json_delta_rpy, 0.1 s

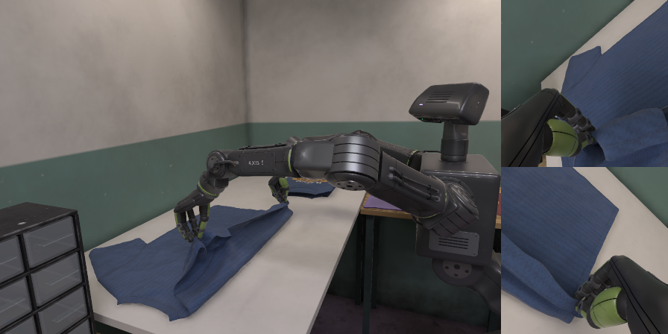R 575 -92 67, -26 0 -97, 97 3 -26, 0, tips 14 40 124, 21 51 126, 3 50 125, -12 47 122, -28 49 109. L 606 417 123, -1 0 -100, -100 -3 1, 0, tips 14 -42 125, 22 -52 126, 5 -52 126, -13 -47 122, -28 -49 109. Base. Camera 96 1051 461, 47 -86 -20, -88 -47 -4

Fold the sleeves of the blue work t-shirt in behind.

{"right": {"position": {"x": 2.4, "y": -0.2, "z": -2.6}, "rotation": {"roll": 0.0, "pitch": 1.7, "yaw": 0.0}}, "left": {"position": {"x": 6.3, "y": 1.0, "z": -5.5}}}
